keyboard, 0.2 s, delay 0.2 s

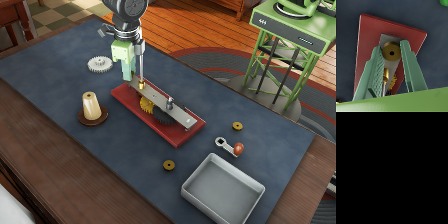R -89 535 649, 0 100 0, 25 0 97, 26. Camera 606, 4 73 69, 100 -5 0

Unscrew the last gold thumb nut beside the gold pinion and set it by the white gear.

> r2 q5 x26
